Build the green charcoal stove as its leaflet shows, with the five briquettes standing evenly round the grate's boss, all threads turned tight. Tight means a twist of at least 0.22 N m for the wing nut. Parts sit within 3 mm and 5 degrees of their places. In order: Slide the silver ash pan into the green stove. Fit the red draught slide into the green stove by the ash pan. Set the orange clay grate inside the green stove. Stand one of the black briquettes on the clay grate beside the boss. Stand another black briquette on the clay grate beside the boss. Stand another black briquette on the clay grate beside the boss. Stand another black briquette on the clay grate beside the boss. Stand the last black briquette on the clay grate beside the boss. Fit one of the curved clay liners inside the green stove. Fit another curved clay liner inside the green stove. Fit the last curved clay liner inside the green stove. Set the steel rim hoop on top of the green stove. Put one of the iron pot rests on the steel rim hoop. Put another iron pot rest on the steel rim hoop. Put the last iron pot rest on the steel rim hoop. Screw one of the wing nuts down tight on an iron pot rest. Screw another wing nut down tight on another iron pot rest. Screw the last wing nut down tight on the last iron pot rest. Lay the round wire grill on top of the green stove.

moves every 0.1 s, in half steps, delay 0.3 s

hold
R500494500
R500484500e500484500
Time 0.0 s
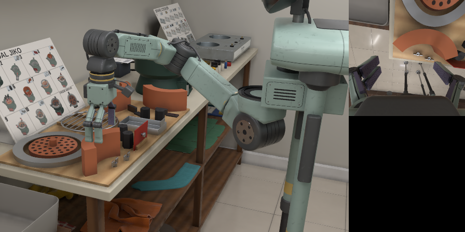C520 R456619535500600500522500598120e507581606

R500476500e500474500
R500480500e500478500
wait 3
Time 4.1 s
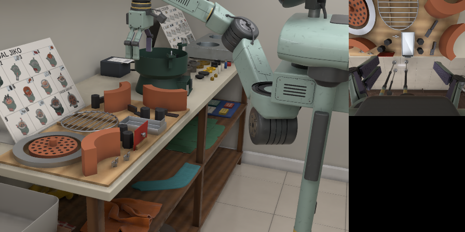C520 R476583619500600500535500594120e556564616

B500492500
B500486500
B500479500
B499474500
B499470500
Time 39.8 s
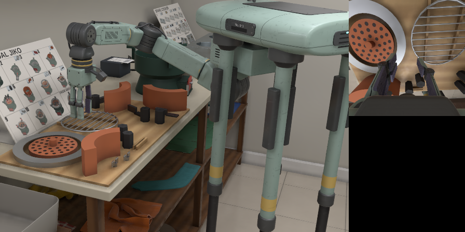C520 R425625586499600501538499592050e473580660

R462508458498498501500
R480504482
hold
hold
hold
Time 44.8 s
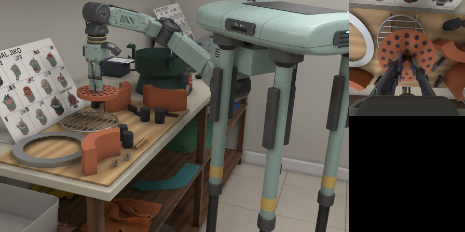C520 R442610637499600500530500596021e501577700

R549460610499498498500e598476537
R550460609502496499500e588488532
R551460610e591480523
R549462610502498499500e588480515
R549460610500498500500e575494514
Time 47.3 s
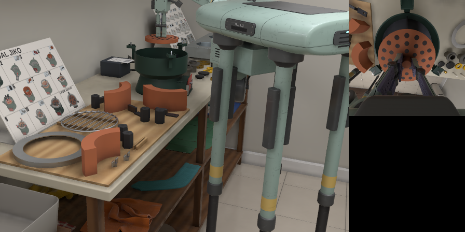C520 R490589745500600500520500598021e565568713

R500588500e523542513
R502570499e517534510
R502546499e512524507
R500524500e505512504
hold
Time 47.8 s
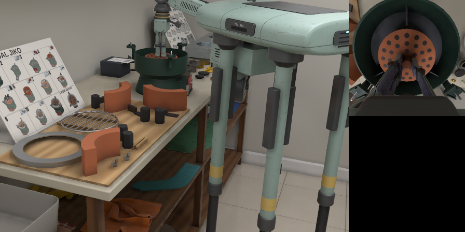C520 R490612745500600500520500598021e572579717

hold
hold
R500500500500500500521
hold
hold
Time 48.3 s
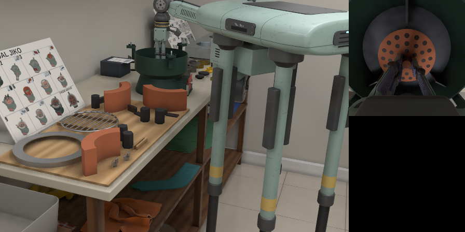C520 R490617745500600500520500598021e572581718

hold
hold
hold
R502488499
R502464499
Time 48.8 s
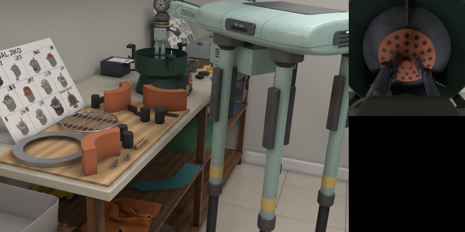C520 R490617745500600500520500598042e572581718

R495436486500498500500
R491416462500496500500e483456485
R486430434500494500500e490456482
R480460404500492500500e497468485
R481488387500490500500e500482490
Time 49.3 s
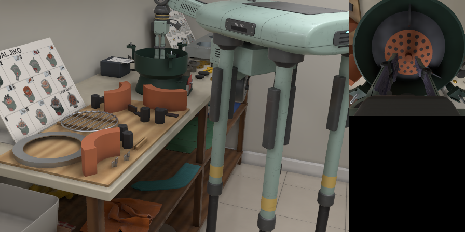C520 R489604741500600500519500598042e570575716

R483498383499490498500e500486493
R486500381499490498500e495484493
R490500379498490501500e493484493
R493508381498490501500e493486493
R498520380497490499500
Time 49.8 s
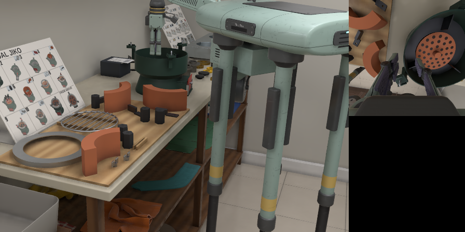C520 R484599711500600501510499599042e569568713

R502532382497490499500e473516514
R505542387497490499500e468522517
R507550391497490499500e464518515
R512550390497492499500e451524517
R515548391497492499500e447516512
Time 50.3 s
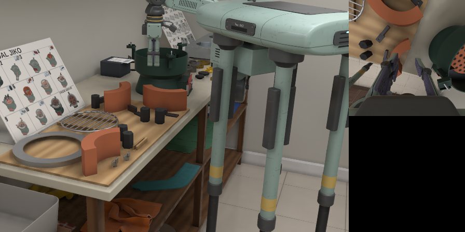C520 R484605680500600501501499600042e564568713

R518550388497490499500e431520513
R520548392498490501500e424520509
R522546398497492499500e413524504
R522538415497492499500e425512496
R516528435e439508493
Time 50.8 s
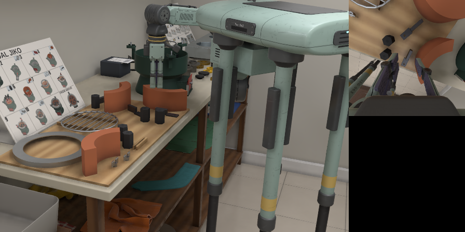C520 R488618650500600501492499600042e548572716

R510516464497498499500e462512497
R504508485497498499500
hold
hold
R499518498500502500513
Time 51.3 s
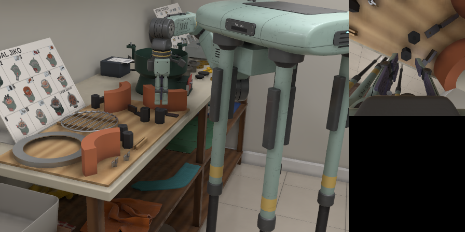C520 R492625635500600501488499599042e534574715

R497536499
R498542501
R500538500
R500536500
R499530498
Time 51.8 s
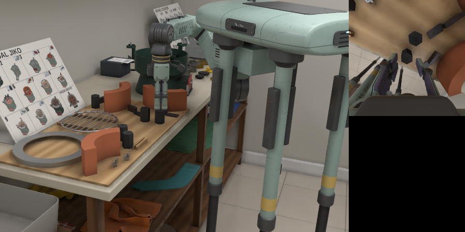C520 R492632635500600500489500599055e533576715

R500516500
hold
hold
R500500500
R500500500500500500464
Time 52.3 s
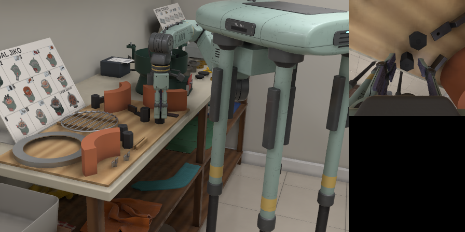C520 R492637635500600500489500599055e532578716

hold
hold
hold
hold
hold
hold
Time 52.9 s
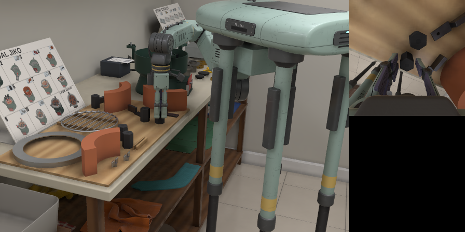C520 R492637635500600500489500599035e532578716

hold
hold
hold
R500496500
R500476500
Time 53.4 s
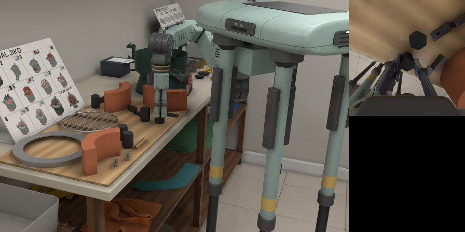C520 R492637635500600500489500599030e532578716

R499452503
R497424517500502500500
R495408535499504498500
R492414563499506498500
R491432589502508499500e561510514
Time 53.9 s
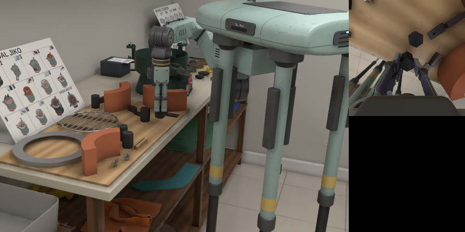C520 R492627637499600500489500599030e534576716

R488444603502510499500
R487448608502510499500e568502507
R487454608503508501500e568488497
R485454609503508501500e565474489
R485454609503510501500e553472485
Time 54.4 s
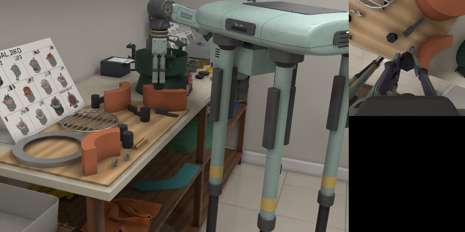C520 R489608660500600499497501600030e550579719

R486454611503510501500e535482491
R488456613503510501500e530474484
R488458613502510499500e522470483
R486464614503510501500e506484491
R485472617503510501500e493494497
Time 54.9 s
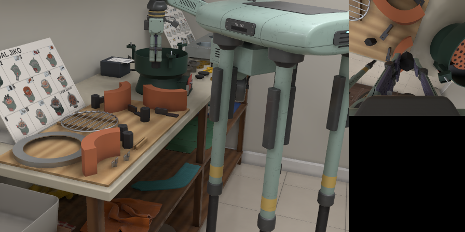C520 R485594693500600499507501600030e563573716

R485480617503510501500e488490496
R485482617503510501500e487482492
R485484612503510501500e477478491
R487486606503510501500e472480490
R491488582e473484492
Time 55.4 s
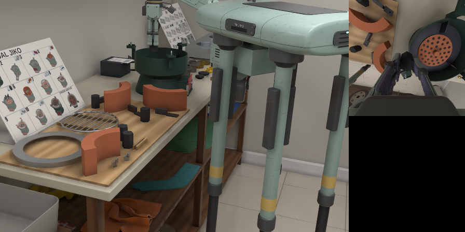C520 R481588721500600499515501599030e561569714

R493492553504504499500e481488494
R496496527
hold
R499502503
hold
